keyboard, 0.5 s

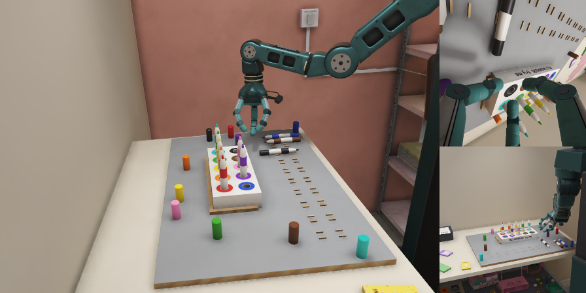R 76 396 997, -11 74 -67, -15 -68 -72, 32, tips 0 -24 152, 21 12 153, -21 12 153. Camera 498, -2 41 91, 100 6 0

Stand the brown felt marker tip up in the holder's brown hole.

> d65 f19 w45 i19 q34 l14
